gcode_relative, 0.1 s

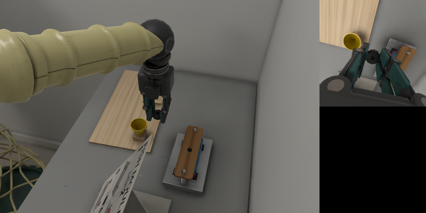R 790 -141 141, 0 0 -100, 95 -31 0, 26. Camera 772 -684 711, 3 70 -71, 100 -7 -2

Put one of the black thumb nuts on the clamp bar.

G91 G1 X18.1 Y-2.3 Z4.0 A-0.2 B0.0 C7.0 S16.4
